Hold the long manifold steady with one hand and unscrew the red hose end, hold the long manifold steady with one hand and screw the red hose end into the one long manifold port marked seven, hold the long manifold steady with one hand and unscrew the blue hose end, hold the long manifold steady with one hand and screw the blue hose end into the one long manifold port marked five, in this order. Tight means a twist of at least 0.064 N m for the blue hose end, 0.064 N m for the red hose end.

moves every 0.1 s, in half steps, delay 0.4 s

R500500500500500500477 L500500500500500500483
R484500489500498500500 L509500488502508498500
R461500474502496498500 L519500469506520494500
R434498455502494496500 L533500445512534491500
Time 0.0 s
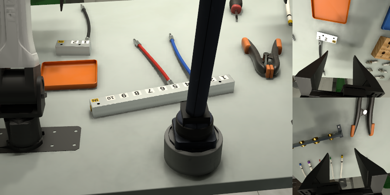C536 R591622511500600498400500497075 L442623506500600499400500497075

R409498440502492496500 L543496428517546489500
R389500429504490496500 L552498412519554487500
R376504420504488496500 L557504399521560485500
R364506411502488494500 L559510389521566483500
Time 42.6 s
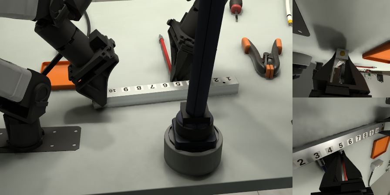C536 R514644462457590490411456487010 L480645448564576510485500599030

R508504494509498442500
R504500496501498478500
R500496500495500514489
R498496500492500548500
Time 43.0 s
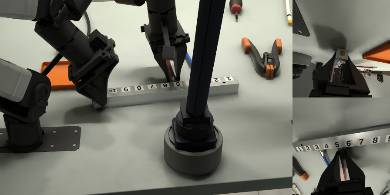C536 R515644463515599499402515484018 L480645448564576510485500599030

R492498502488502578500
R492496504487500600500
R494494504487500609496
R498492504489500610500
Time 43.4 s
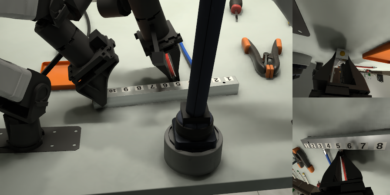C536 R516644463526596499405526484011 L480645448564576510485501599030

R500492504489500600500
R502494504492500580500
R502494504495502556500
R500498504501500518500
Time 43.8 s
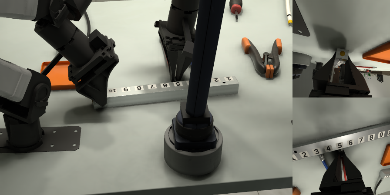C536 R515644463471595491406470487010 L480645448564576509485501599030

R498500502507498484510
R500502504510500450508
R498504502512500424500
R500508498514498407500
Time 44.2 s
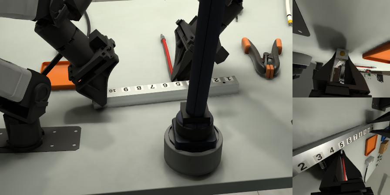C536 R515643463433573486428432490010 L480645448564576509485501599030

R504510494515496395500
R506508492515496395500
R506504492515496401500
R506502494512498418500
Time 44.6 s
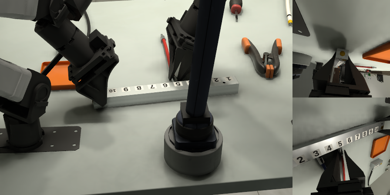C536 R514643463457590491411456487018 L480645448564576510485501599030

R506502494509498442500
R502500496503500480500
R500498500495500516489
R496498498492500550500
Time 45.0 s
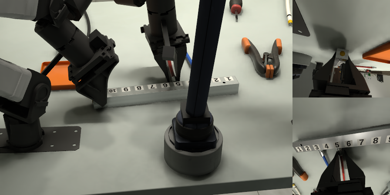C536 R515645463515599499402515484018 L480645448564576510485501599030

R492498500488502578500
R492496502487500598500
R494496502487500607496
R498494502487500607500
